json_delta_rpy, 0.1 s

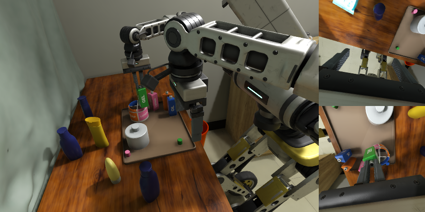R 465 -271 201, 0 1 -100, 100 0 0, 12. L 387 115 282, 0 0 -100, 0 -100 0, 110. Base. Camera 505 464 585, -12 -81 -57, -97 22 -11

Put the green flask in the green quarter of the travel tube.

{"right": {"position": {"x": 1.4, "y": -15.9, "z": -0.8}, "rotation": {"roll": 0.0, "pitch": -0.2, "yaw": -5.7}, "grip": 0.02}}
